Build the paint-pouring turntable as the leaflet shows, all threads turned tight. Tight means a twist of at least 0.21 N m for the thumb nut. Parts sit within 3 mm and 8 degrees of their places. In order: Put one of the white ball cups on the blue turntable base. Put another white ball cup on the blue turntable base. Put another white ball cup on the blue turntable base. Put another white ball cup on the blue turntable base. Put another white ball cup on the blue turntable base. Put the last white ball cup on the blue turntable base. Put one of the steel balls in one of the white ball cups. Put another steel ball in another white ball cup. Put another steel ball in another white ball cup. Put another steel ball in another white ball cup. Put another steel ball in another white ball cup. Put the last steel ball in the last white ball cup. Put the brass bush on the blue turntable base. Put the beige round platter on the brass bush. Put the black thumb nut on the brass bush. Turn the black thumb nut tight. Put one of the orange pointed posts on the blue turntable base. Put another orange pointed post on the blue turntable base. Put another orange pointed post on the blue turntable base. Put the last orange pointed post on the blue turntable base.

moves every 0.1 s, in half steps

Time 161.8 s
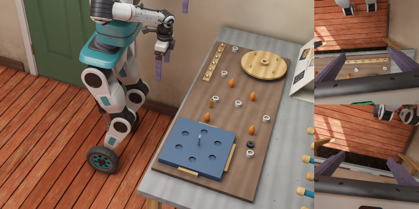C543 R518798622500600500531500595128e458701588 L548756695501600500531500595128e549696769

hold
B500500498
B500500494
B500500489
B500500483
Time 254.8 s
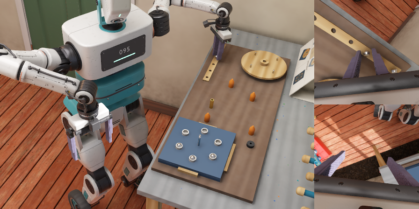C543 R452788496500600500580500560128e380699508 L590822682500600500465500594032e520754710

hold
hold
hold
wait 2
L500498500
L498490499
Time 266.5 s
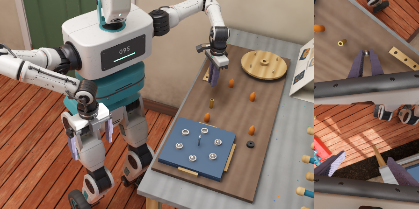C543 R452788496500600500580500560128e381699508 L573808610500600501465499594018e567745688

L458490399
L457490398
L454492398
L455492399
L454490401e533474377
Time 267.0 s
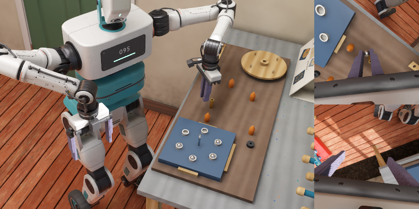C543 R452788496500600500580500560128e381698508 L562806586500600501465499594018e585740657

L451490401e522472378
L448492401e511480376
L446494401e499484377
L446502404e488488380
L447510408
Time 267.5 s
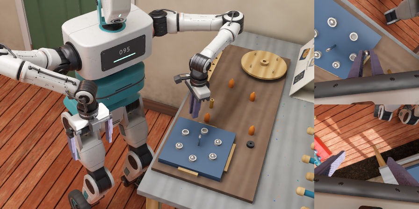C543 R452788496500600500580500560128e381699508 L547805556500600501465499594018e587734622

L453524424
L464538441
L481546467
L494544489
L500530500
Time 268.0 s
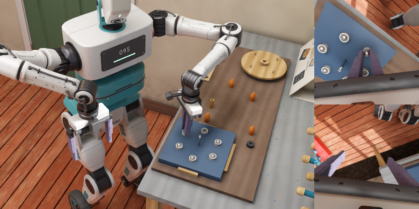C543 R452788496500600500580500560128e380699508 L540815545500600500465500594018e583738606

L502514501
L500504500
L500502500
hold
hold
L500498500500500500514
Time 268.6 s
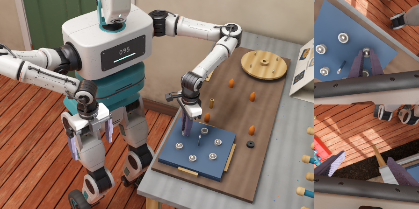C543 R452788496500600500580500560128e380699508 L540816545500600500465500594018e584739606

L500496500
hold
hold
hold
hold
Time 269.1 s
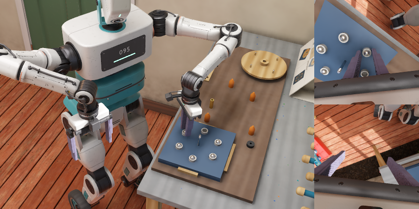C543 R452788496500600500580500560128e380699508 L540816545500600500465500594032e584739607

L500496500
L502492501
L505478507
L510464516
L524462540
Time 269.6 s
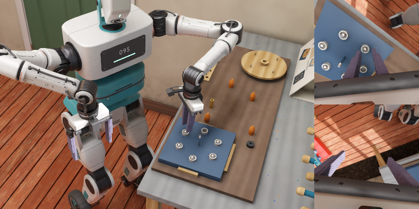C543 R452788496500600500580500560128e380699508 L542810548500600499465501594032e584737609

L539470564
L548482582e519490597
L553492592
L553498594
L551502596
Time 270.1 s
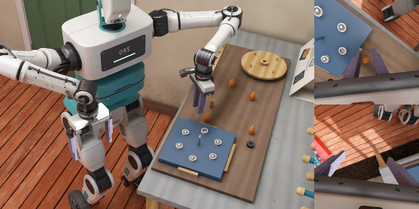C543 R452788496500600500580500560128e380699508 L555807572500600499465501594032e588736637

L550502597
L549502599
L547502598
L547504598
L546504599
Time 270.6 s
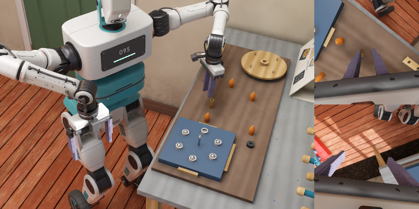C543 R452788496500600500580500560128e380699508 L568808599500600499465501594032e579742671

L545502601
L542502601
L539504601e417528585
L539502601
L539502601
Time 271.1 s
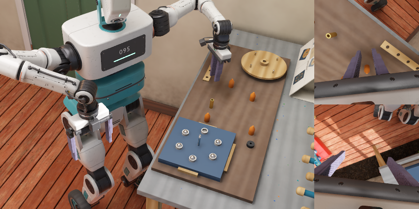C543 R452788496500600500580500560128e380699508 L579808626500600499465501594032e558749696

L538504602
L535502603e423516542
L534502604e427516534
L534502604
L534502604e442484524
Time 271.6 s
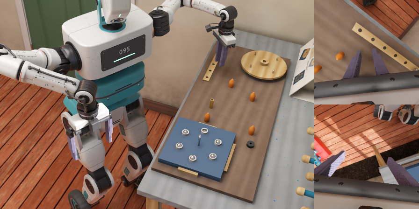C543 R452787496500600500580500560128e380699508 L588809652500600499465500594032e537752707

L531502604501500498500e449476519
L528502605e457490513
L528502605e465496509
L527504606e473498506
L524504606e480498504
